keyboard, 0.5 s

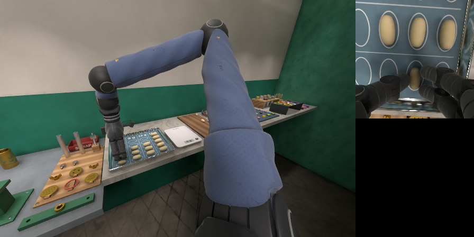R -277 378 465, 0 100 0, 46 0 -89, 13, tips 0 -19 177, 15 17 178, -15 17 179. Base. Head -56 22. Camera 406, 0 38 92, 100 0 0

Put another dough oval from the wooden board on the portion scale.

> d16 r30 w13 q3 z12 thumb 0 -6 0 index 0 6 0 middle 0 6 0
